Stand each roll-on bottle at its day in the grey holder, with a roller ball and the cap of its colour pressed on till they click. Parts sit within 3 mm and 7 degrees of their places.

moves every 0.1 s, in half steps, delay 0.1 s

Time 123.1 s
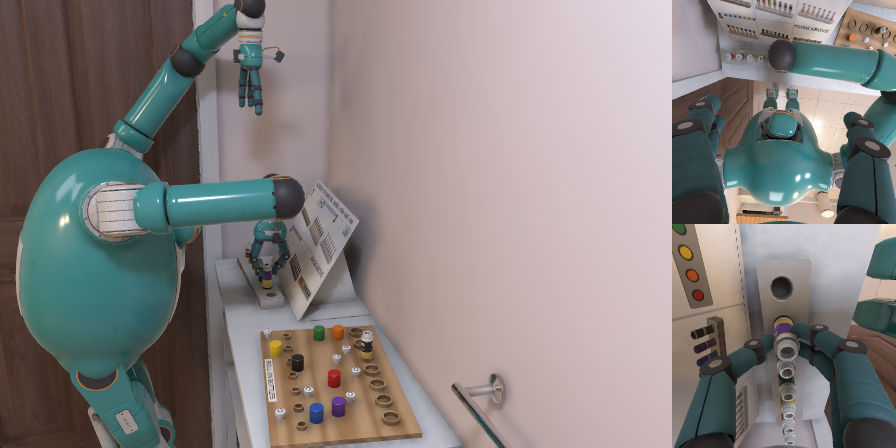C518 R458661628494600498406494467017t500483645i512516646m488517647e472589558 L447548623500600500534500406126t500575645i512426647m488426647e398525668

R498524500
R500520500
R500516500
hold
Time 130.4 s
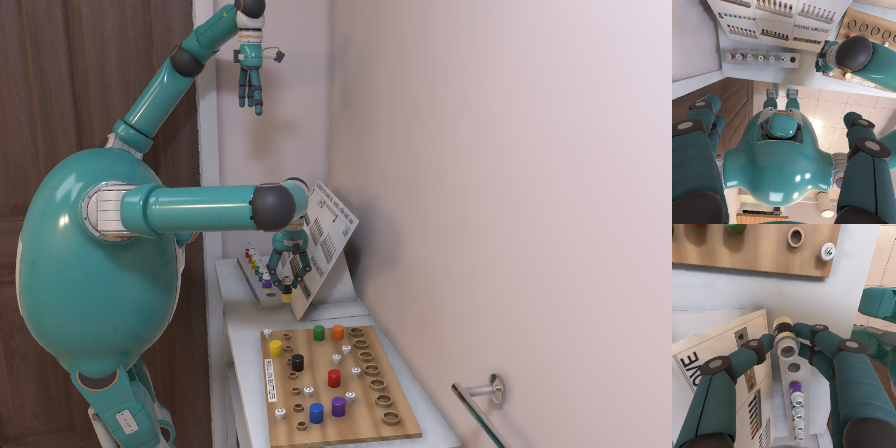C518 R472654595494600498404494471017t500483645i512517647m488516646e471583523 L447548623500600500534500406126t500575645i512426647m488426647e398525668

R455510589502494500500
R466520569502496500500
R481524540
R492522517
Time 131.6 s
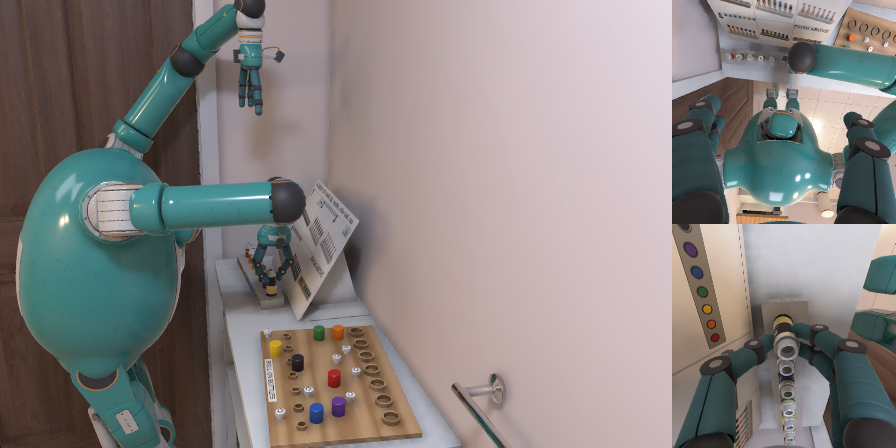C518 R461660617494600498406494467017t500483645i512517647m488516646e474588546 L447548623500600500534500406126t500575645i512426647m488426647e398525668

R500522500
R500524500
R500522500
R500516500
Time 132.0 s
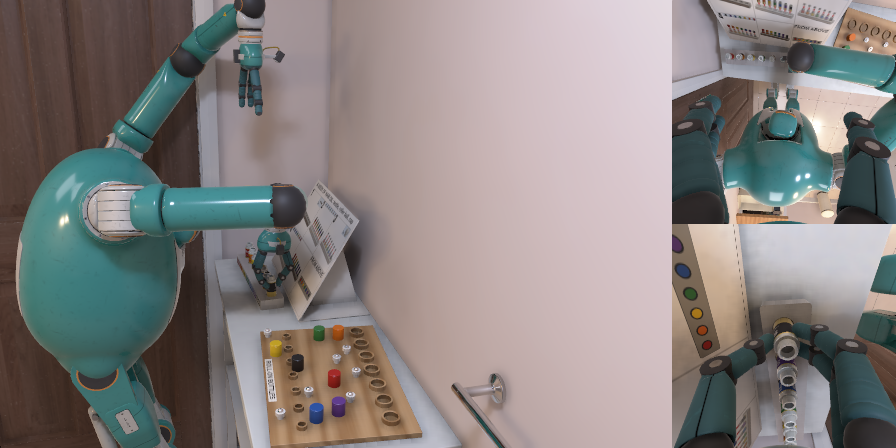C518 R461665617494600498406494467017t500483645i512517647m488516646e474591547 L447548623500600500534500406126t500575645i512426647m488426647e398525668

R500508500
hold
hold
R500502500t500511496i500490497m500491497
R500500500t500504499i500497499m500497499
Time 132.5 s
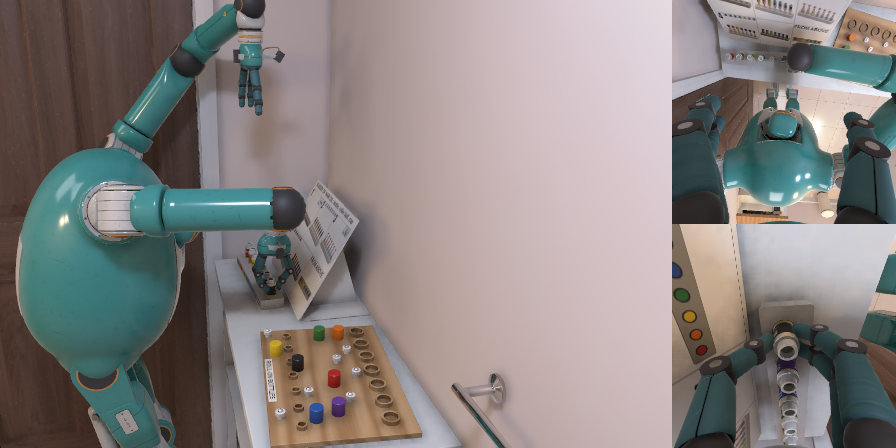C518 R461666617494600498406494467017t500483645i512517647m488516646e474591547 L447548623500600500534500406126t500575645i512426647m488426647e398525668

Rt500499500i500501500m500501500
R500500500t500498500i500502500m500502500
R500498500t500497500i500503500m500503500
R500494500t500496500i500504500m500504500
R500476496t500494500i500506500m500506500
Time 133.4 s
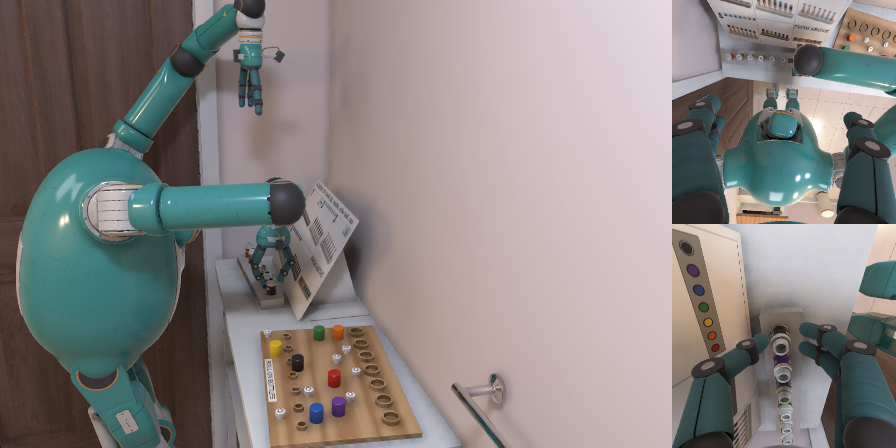C518 R462658611495600498406494467032t500475646i512524647m488524647e474587542 L447548624500600500534500406126t500575645i512426647m488426647e398525668

R503494367t500503500i500497500m500497500
R503504366t500505499i500496499m500496499e461484369
R503510369t500499500i500499500m500501500e450484375
R503520388t500499500m500501500e448492393
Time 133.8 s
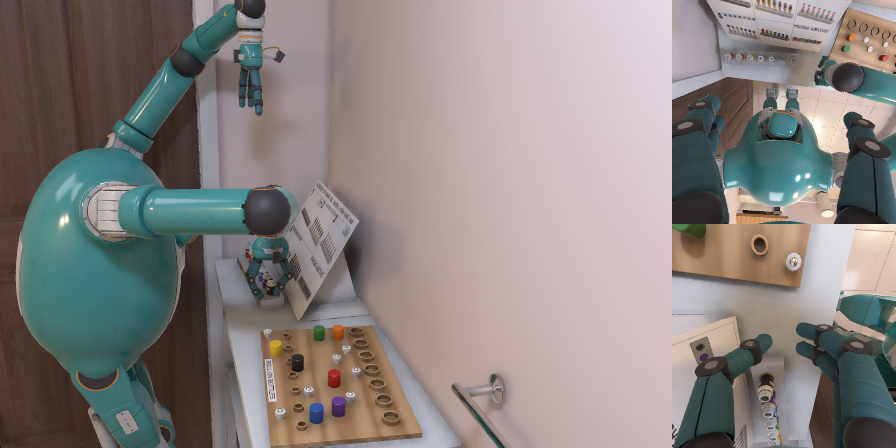C518 R462657582495600499406495467024t500479645i512520646m488520646e468583514 L447548623500600500534500406126t500575645i512426647m488426647e398525668

R503528408e453500420
R502530444i500501500e471504454
R501528474
R501518494
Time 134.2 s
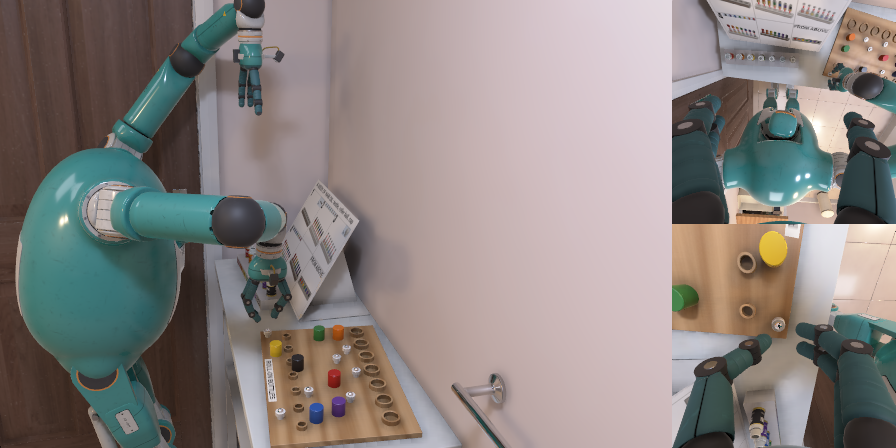C518 R463663565494600498406494467026t500478645i512521646m488521646e459582496 L447548623500600500534500406126t500575645i512426647m488426647e398525668

hold
R500500500
hold
hold
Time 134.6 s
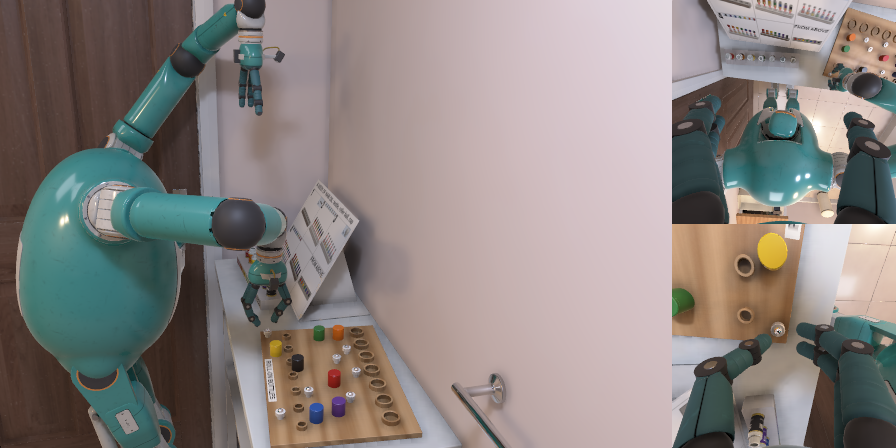C518 R463664565494600498406494467026t500478645i512521646m488521646e458583496 L447548623500600500534500406126t500575645i512426647m488426647e398525668

R507502505
R515506510
R511516507
R506522503
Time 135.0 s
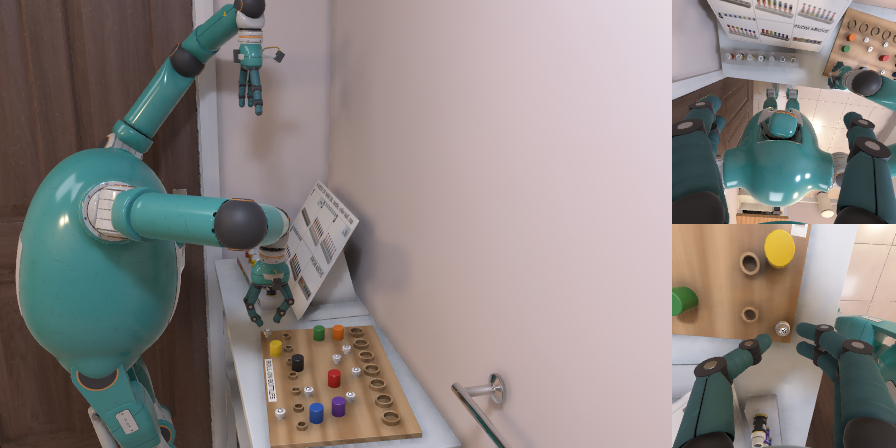C518 R465665566494600498406494467026t500478645i512521646m488521646e459584497 L447548623500600500534500406126t500575645i512426647m488426647e398525668

R500528500
R500530500t500503500i500497500m500497500
R500524500t500504499i500497499m500498499
R500516500502500500500t500502500i500498500m500498500
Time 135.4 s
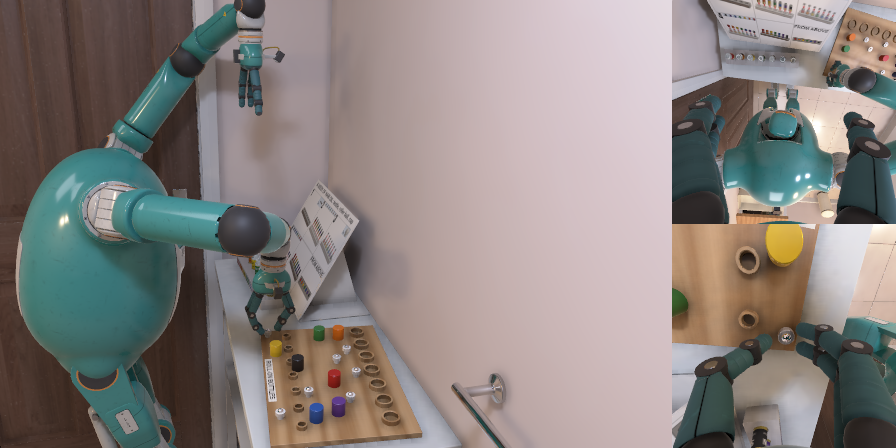C518 R465671566494600498406494467022t500480645i512519646m488519646e461588498 L447548623500600500534500406126t500575645i512426647m488426647e398525668

Rt500504499i500497499m500497500
Rt500511496i500492497m500492498
Rt500501500i500499500m500499500
Rt500504499i500497499m500497499
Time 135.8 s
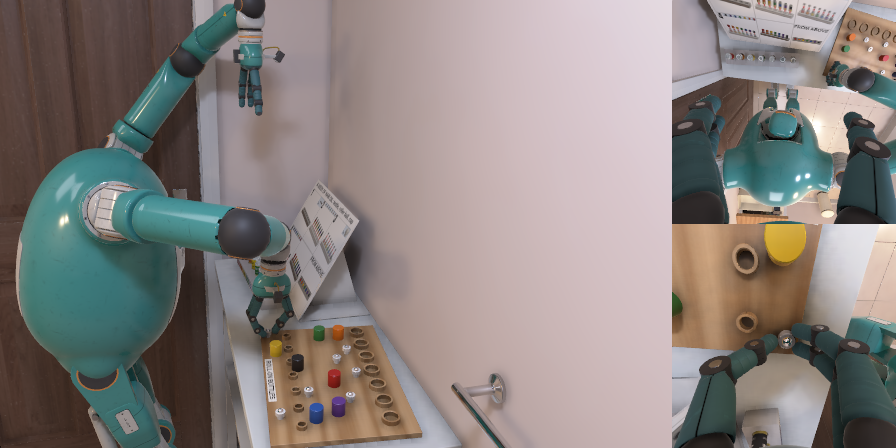C518 R465673566494600498406494467012t500486643i512515645m488515645e461588498 L447548623500600500534500406126t500575645i512426647m488426647e398525668

Rt500509497i500492498m500493498
R500502500t500515494i500488496m500489496
Rt500513494
Rt500513494i500488496m500489496
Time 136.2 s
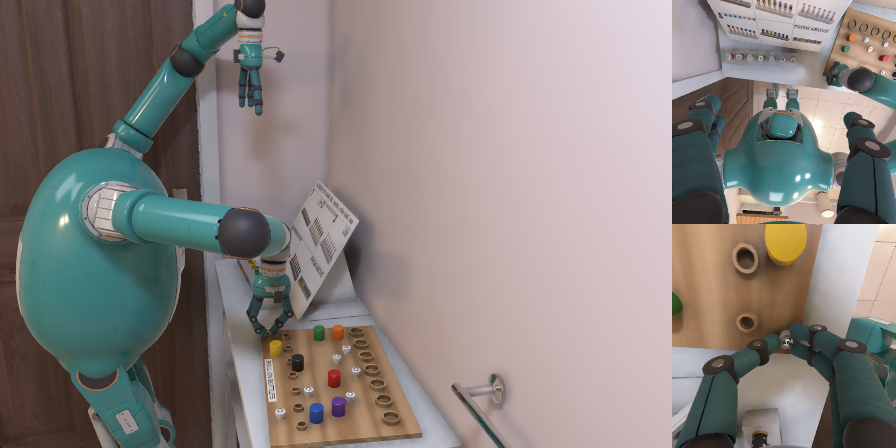C518 R465673566494600498406494467008t500488643i512514645m488514645e461588498 L447548623500600500534500406126t500575645i512426647m488426647e398525668

hold
hold
R500482500
R500458502
R498428516498500500500
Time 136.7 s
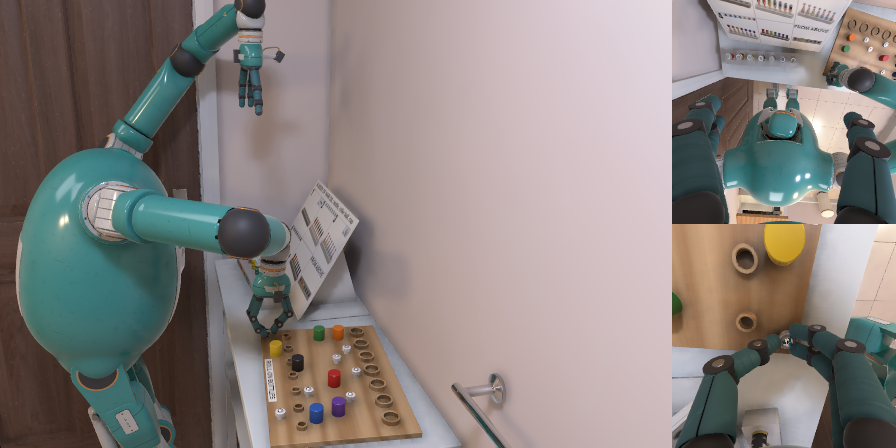C518 R465671566494600498406494467008t500488643i512513645m488513645e460588498 L447548623500600500534500406126t500575645i512426647m488426647e398525668

R492410533e507456523
R484418567e526464553
R479440594e543480585
R475468612e550496608
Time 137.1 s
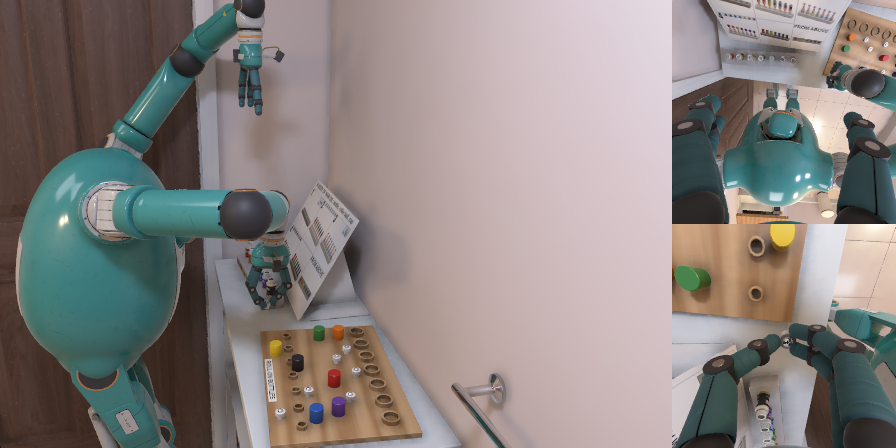C518 R463654574495600498406494467008t500488643i512513645m488513645e462580503 L446548623500600500534500406126t500575645i512426647m488426647e398525668

R474486620e544504622
R472496622e534506627
R472500622e524508628
R472502622e511508628
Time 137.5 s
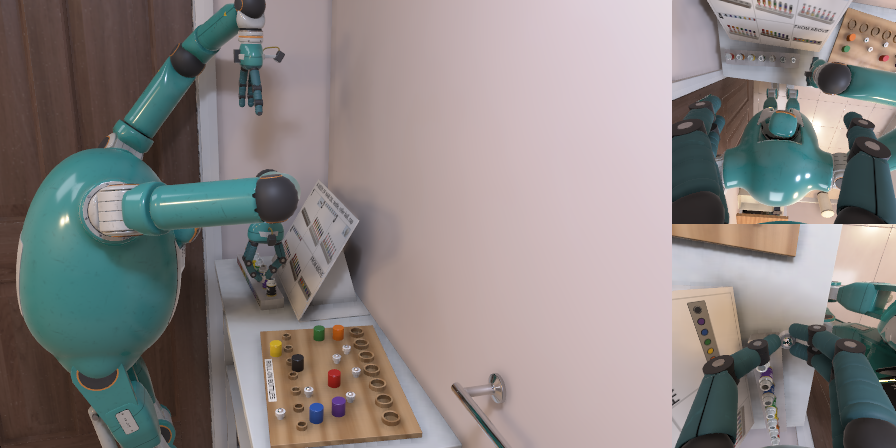C518 R457650600494600498406494467008t500488643i512513645m488513645e472580528 L447548623500600500534500406126t500575645i512426647m488426647e398525668

R472502622
R474500622
R472502622
R472500624
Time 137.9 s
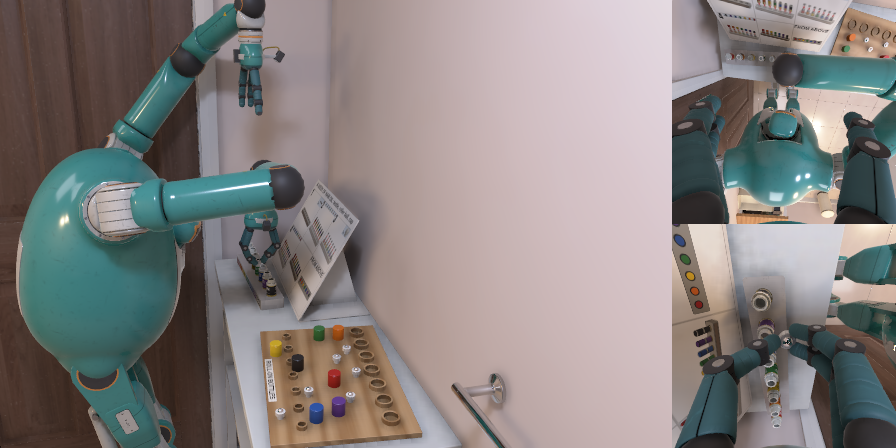C518 R452650626494600497406493467008t500488643i512513645m488513645e472582556 L447548623500600500534500406126t500575645i512426647m488426647e398525668

R472500624
R474500624
R474500622
R474500622
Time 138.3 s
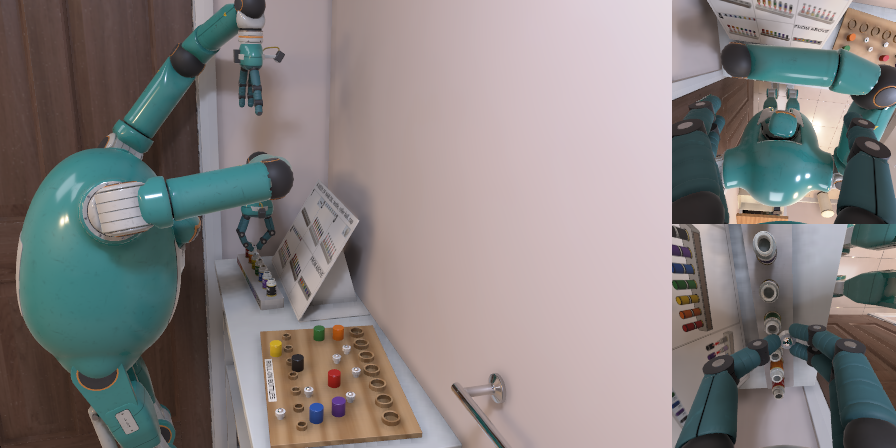C518 R445650653493600497406493467008t500488643i512513645m488513645e463584582 L447548623500600500534500406126t500575645i512426647m488426647e398525668

R474500620
R478502604
R482506585
R491510557
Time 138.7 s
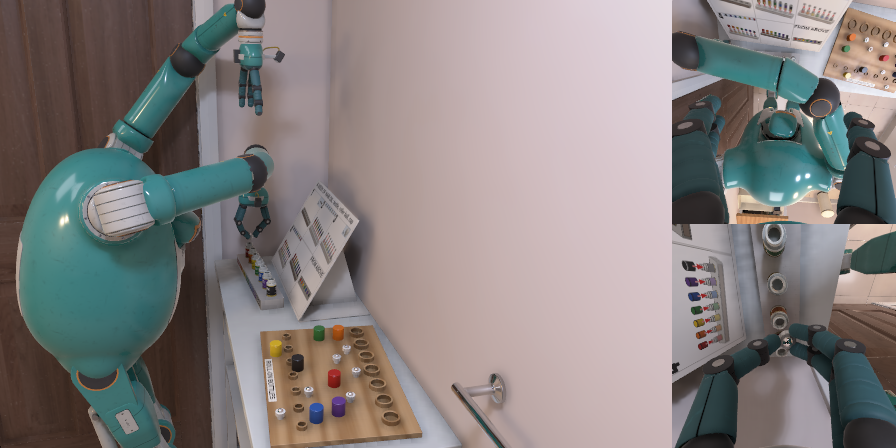C518 R440650677493600497406493467008t500488643i512513645m488513645e445587605 L447548623500600500534500406126t500575645i512426647m488426647e398525668

R496510532
R502506514
hold
hold
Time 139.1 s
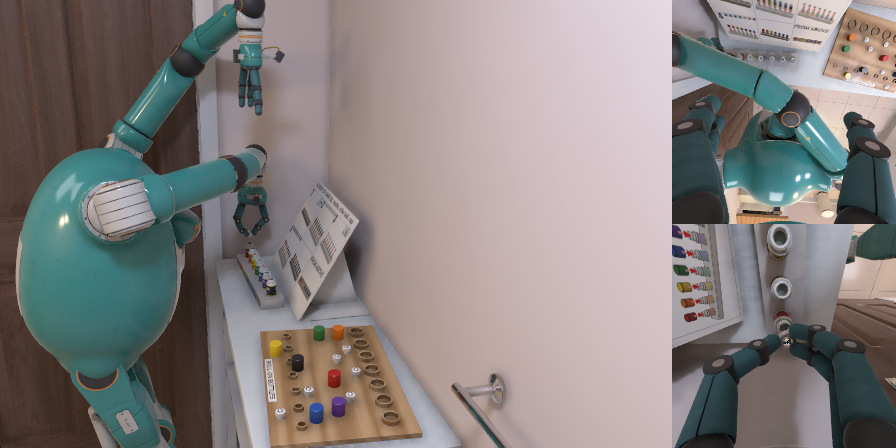C518 R438652685493600498406493467008t500488643i512513645m488513645e433590613 L447548623500600500534500406126t500575645i512426647m488426647e398525668

hold
R500512500
R500524502
R500528502
